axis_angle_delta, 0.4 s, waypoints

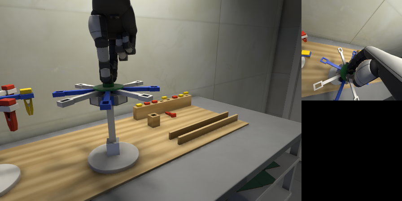R 561 356 257, -21 6 -98, 95 -23 -22, 21, tips 21 45 177, 34 87 178, 9 88 178, -14 60 83, -31 58 75. Base. Camera 64 407 329, 91 -31 -29, -33 -94 -2

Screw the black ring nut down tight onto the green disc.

position: 0.0 0.1 0.0; rotation: -0.03 0.01 -1.00 48.5; gripper: 0.6; thumb: 0.1 0.5 -0.1; index: -0.1 -0.4 -0.1; middle: 0.0 -0.3 -0.1; ring: 0.0 -0.1 0.2; little: 0.1 -0.1 0.1
base: 0.0 0.0 0.0
